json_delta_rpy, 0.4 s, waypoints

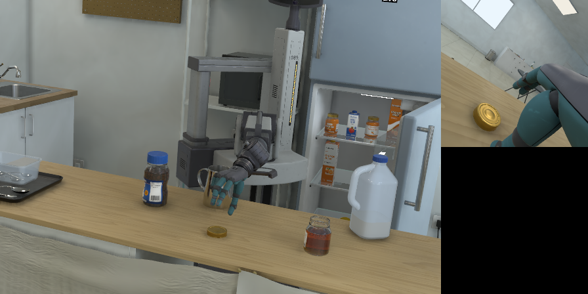R 637 -431 70, 28 -43 -86, 46 -73 51, 86, tips 15 -3 122, 24 98 121, 6 98 123, -9 32 79, -18 32 70. Camera 2077 -1174 670, -87 43 -25, 43 90 8

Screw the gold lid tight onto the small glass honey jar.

{"arm": {"position": {"x": 22.5, "y": -21.0, "z": -16.2}, "rotation": {"roll": 14.7, "pitch": 9.3, "yaw": 2.1}, "grip": 0.84, "thumb": {"thumb_x": 0.0, "thumb_y": 5.3, "thumb_z": 0.4}, "index": {"index_x": 0.0, "index_y": -3.0, "index_z": 1.4}, "middle": {"middle_x": 0.0, "middle_y": -4.7, "middle_z": 0.3}, "ring": {"ring_x": -0.1, "ring_y": -0.2, "ring_z": -0.6}, "little": {"little_x": 0.8, "little_y": 0.1, "little_z": -0.1}}}
